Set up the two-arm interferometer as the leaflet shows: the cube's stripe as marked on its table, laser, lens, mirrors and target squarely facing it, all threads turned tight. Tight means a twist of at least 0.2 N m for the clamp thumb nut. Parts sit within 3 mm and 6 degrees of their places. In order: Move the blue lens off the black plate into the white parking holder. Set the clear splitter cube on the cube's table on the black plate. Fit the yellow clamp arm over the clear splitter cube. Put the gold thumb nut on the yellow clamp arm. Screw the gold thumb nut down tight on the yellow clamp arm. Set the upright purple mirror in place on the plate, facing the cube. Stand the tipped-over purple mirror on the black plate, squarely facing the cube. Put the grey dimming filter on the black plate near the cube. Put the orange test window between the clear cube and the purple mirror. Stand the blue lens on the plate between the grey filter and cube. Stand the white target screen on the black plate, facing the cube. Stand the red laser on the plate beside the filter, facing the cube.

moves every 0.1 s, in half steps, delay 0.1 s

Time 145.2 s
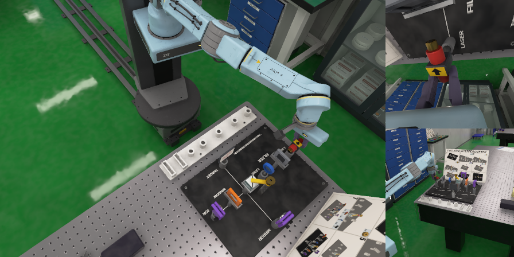C560 R592696354512598485438519576021e523642413

hold
R500502500
hold
R499498503
R497498503
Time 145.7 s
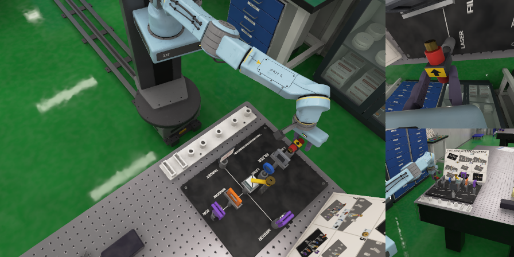C560 R592697354512598485438519576036e523642413

R495490504
R495478504
R493462508
R492448510
R471440509
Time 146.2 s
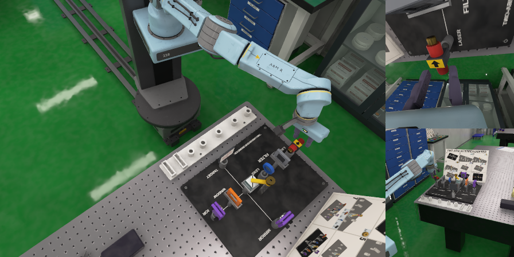C560 R591690356512598485438519576036e520638412

R437442502
R405440495502500499536
R389434493
R386432495e388434496
R383432494e392442503
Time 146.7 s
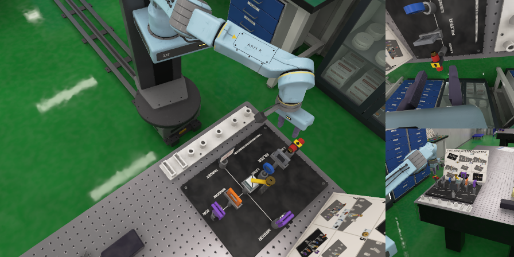C560 R570673356512598485438520576049e499620410

R385434493e399448510
R396438494e413454515
R416450494e434466514
R439466497e454478510
R466482498
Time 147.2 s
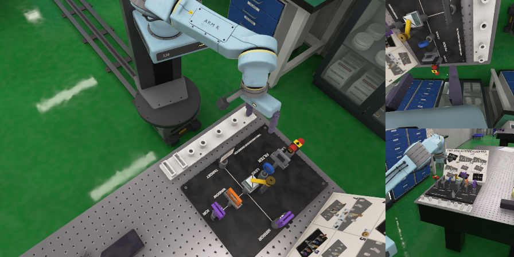C560 R543657354513598485438520576072e474607413

hold
hold
hold
R500500500
hold
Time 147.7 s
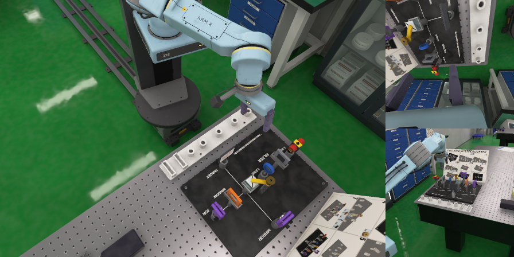C560 R540656354513598485438519576072e471605413

hold
hold
hold
hold
hold
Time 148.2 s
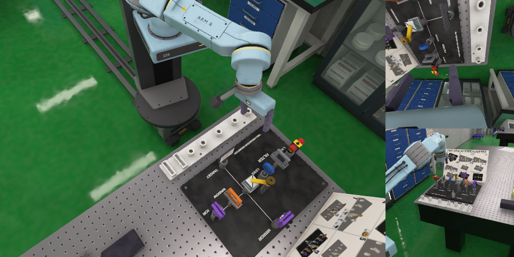C560 R540656354512598485438519576072e471605413

done
